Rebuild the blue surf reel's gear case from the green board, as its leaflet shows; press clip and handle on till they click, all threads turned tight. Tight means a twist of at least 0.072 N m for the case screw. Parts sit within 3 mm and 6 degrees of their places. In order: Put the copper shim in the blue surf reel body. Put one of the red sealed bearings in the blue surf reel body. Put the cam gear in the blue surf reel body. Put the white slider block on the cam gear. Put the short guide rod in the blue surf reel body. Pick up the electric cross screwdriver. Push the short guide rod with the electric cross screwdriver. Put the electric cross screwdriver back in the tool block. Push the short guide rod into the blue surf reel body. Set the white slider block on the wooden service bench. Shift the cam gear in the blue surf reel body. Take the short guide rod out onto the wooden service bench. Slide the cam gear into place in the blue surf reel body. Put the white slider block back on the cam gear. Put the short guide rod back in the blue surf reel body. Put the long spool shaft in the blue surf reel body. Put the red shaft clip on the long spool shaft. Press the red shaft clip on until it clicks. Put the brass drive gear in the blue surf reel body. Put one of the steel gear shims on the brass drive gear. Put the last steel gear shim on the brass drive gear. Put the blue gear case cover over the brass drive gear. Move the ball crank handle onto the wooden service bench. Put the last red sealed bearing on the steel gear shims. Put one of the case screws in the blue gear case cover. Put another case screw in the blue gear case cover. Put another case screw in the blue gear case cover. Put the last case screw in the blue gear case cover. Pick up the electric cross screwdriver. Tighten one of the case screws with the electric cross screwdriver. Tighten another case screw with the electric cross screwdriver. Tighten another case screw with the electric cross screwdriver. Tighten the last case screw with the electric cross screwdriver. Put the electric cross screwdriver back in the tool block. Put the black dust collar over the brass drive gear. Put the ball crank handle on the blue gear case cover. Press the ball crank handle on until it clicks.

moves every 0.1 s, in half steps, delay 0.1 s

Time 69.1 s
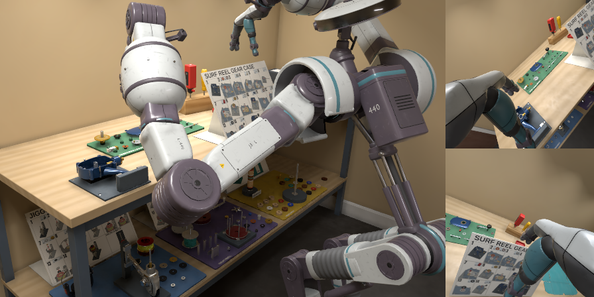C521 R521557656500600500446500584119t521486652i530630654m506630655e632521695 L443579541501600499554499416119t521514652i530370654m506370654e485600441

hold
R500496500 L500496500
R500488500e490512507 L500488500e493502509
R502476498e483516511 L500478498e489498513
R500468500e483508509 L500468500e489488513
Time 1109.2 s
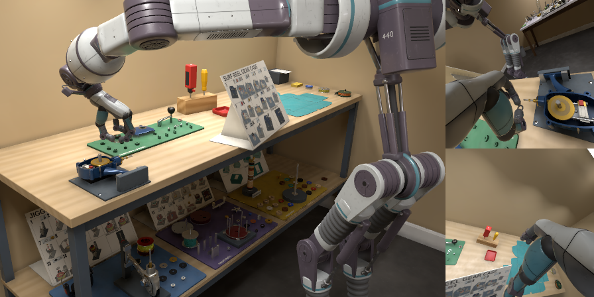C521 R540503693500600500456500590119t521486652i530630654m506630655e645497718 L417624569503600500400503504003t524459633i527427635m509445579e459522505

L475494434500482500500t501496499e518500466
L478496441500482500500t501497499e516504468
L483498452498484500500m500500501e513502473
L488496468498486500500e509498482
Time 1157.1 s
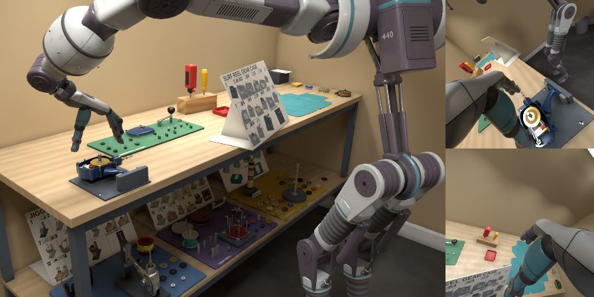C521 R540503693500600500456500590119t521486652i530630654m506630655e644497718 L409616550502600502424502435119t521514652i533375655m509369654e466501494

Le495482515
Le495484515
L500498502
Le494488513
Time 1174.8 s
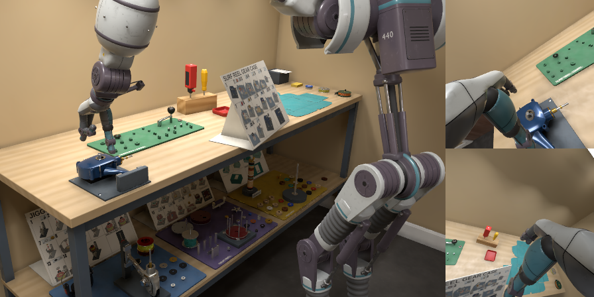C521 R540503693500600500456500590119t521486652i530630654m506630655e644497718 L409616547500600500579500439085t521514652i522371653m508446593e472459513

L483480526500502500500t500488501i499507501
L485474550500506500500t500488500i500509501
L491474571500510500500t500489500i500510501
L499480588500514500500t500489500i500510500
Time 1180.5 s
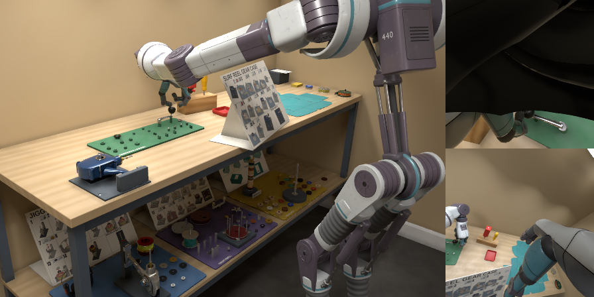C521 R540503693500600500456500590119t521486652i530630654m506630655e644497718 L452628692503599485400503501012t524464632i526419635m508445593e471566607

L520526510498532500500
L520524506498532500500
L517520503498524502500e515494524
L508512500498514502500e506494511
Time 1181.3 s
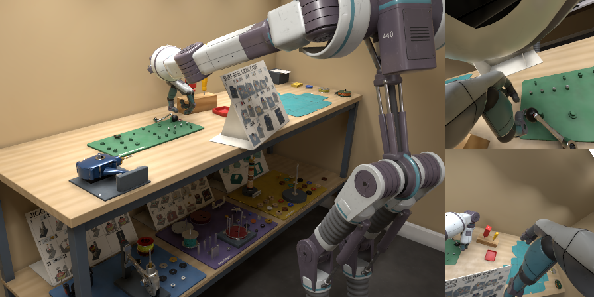C521 R540503693500600500456500590119t521486652i530630654m506630655e644497718 L458635694497598483405503532012t524465633i526419635m508445593e477565617

hold
hold
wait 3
L500498500
hold
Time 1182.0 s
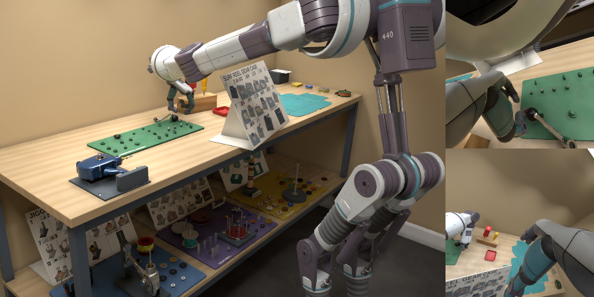C521 R540503693500600500456500590119t521486652i530630654m506630655e644497718 L458635694497598483405503532012t524465633i526419635m508445593e477565617

hold
hold
L500490500
L500478502e489484496
L501456504e480468492
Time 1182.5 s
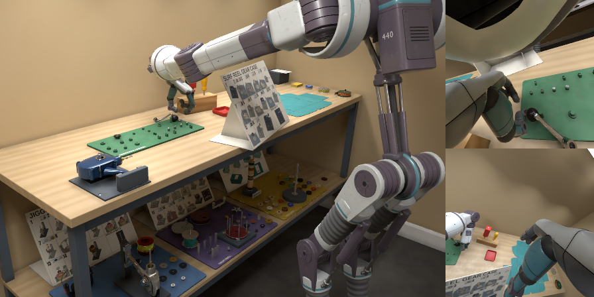C521 R540503693500600500456500590119t521486652i530630654m506630655e644497718 L458634694497598482405503532012t524465633i526419635m508445593e477565617

L503438504e473454489
L502426502e469446488
L502426500e471444489
L500444498e480456492
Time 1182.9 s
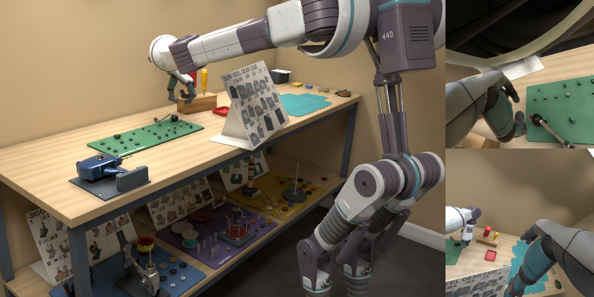C521 R540503693500600500456500590119t521486652i530630654m506630655e644497718 L458622695496598483405502532012t524465633i526419635m508445593e471556615

L500466500e489472496
L500488500
hold
L498498502
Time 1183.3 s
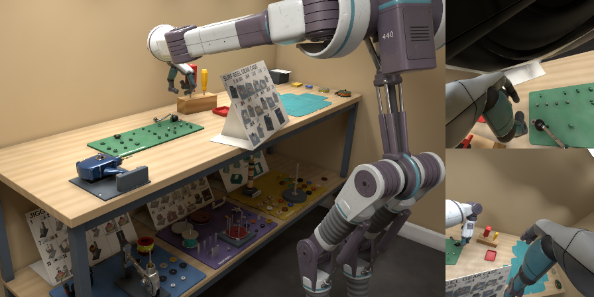C521 R540503693500600500456500590119t521486652i530630654m506630655e644497718 L458614695497598482405502532012t524465633i526419635m508445593e468549613

hold
hold
Lt500503505i499495507m500500505
Lt501514515i500480517m499497524
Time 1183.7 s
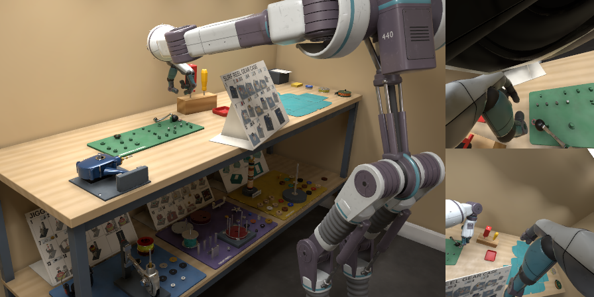C521 R540503693500600500456500590119t521486652i530630654m506630655e644497718 L458614695497598482405503532013t524465633i526418635m508445593e468549614

Lt502533520i501463519m498472550
Lt497540514i504460510m500434554
Lt500531505i506477502m502436536
Lt497518499i507492500m502456512
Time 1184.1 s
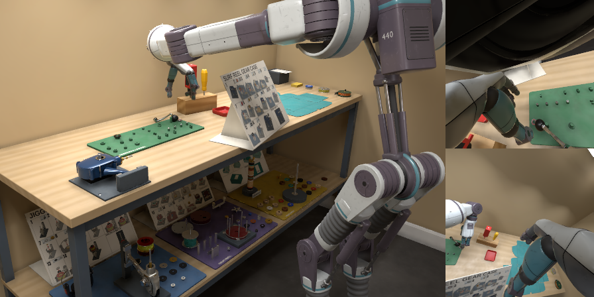C521 R540503693500600500456500590119t521486652i530630654m506630655e644497718 L458614695497598482405503532090t524501654i528377655m507404651e468549614

Li505498500m502481500
Lt498505499i502497500m500489500
Li501497499
hold
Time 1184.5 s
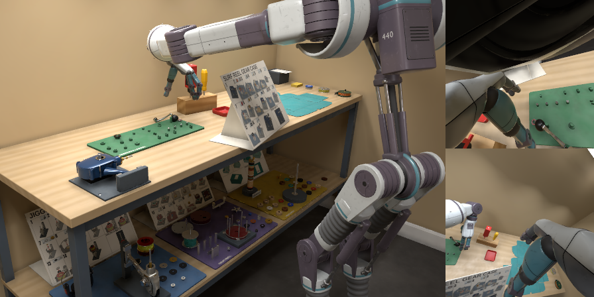C521 R540503693500600500456500590119t521486652i530630654m506630655e644497718 L458614695497598482405503532119t522513652i533373655m509372655e468549614

Lt500498501i500502501m500502500
L503500495500494500500t500495502i500507501m500506500
L504498491502486500500t500491501i500510501m500510500
L504498487502478500500t500490501i500509500m500511500
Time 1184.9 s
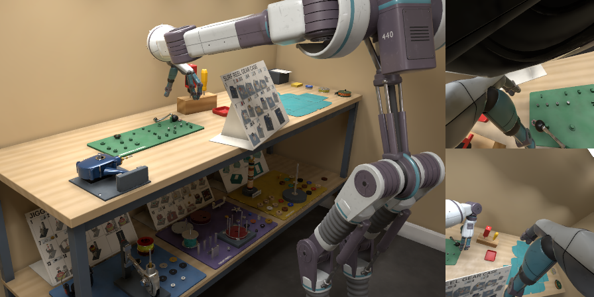C521 R540503693500600500456500590119t521486652i530630654m506630655e644497718 L459614694497598482404503529114t522510653i533378656m509374655e468550613

L503498485502474500500t500490500i500505498m500511500
L504500487504472499500t500490500i500505499m500511500
L500500490504472499500t500489500i500507499m500511500
L500502490504472497500t499489500i500509500m500511500
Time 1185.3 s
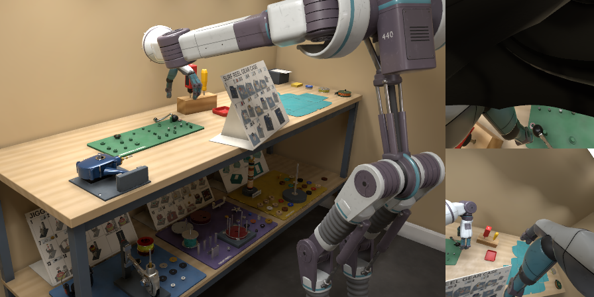C521 R540503693500600500456500590119t521486652i530630654m506630655e644497718 L460613692500599484400502510090t522497653i533386655m509388655e464551604

L500502492504472497500t500489500i500511500m500511500
L498502490502470500500t500490500i500511500m500505500e481500453
L498502492504470499500t500498500i500505500m500505500
L497500493504470501500t500498500i500504500
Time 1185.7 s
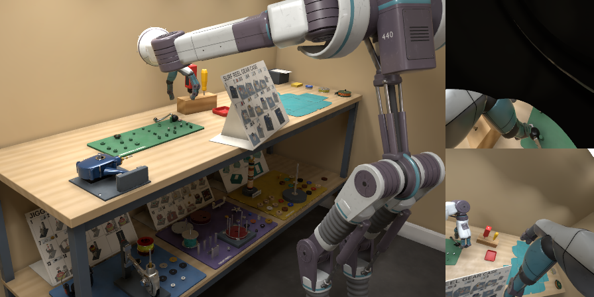C521 R540503693500600500456500590119t521486652i530630654m506630655e644497718 L460614690504599486401502485065t522484653i533400655m509399655e459553592

L496502491504470499500t500498500i500503500
L497504493504470499500t500498500i500502500
L497504493504468501500t500500499
L497504493504468501500t500500499i500501500m500501500
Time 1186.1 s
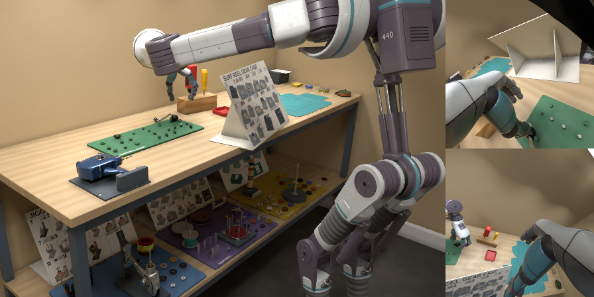C521 R540503693500600500456500590119t521486652i530630654m506630655e644497718 L459615689506599489406502466062t522483653i533402655m509401655e457554584

L497504493504468501500t500495500i500503500m500503500
L495504495504468501500t500499501i500501500m500501500
L495502495502468502500e491492455
L497504494502470500500t500501500i500499500
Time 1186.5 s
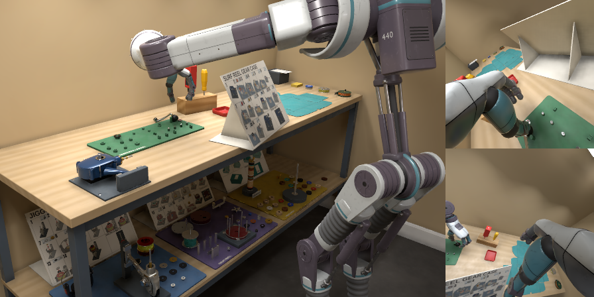C521 R540503693500600500456500590119t521486652i530630654m506630655e644497718 L459615688506600492417501444058t522481653i533403655m509403655e455554574

L495504495504472501500i500499500
L495506497504470501500
L495504497502468502500
L495504497502468502500
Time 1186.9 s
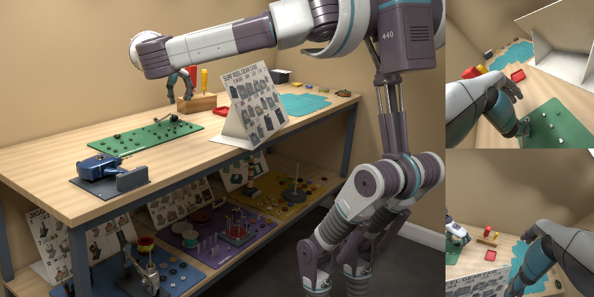C521 R540503693500600500456500590119t521486652i530630654m506630655e644497718 L458616687507600495432501427059t522482653i533402655m509403655e454553565

L495506497503470504500
L495506497503470504500e493484465
L496504499502470502500
L494502499502468502500
